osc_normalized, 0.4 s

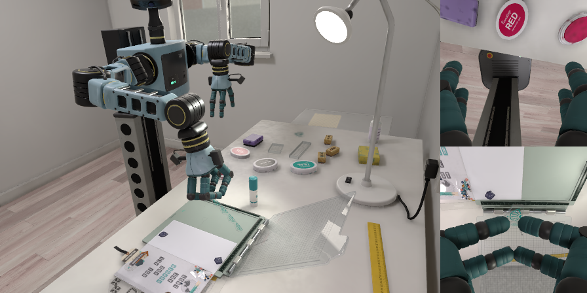R 504 -575 136, 27 -5 -96, 19 98 0, 7, tips 19 -11 110, 19 12 110, -19 7 107, -19 -7 107. L 341 -69 194, 0 0 -100, 0 -100 0, 112, tips 19 66 131, 19 -66 131, -19 -66 131, -19 66 131. Camera 740 -1108 535, -34 84 -41, 94 35 -6

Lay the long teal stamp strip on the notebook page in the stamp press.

[-0.019, -0.004, -0.124, -0.018, -0.001, -0.015, 1.00, 0.000, 0.000, 0.000, 0.000, 0.000, 0.000, 0.000, 0.000, 0.000, 0.000, 0.000, 0.000, 0.000, 0.000, 0.000, 0.000, 0.000, 0.000, -1.00, 0.000, 0.000, 0.000, 0.000, 0.000, 0.000, 0.000, 0.000, 0.000, 0.000, 0.000, 0.000]
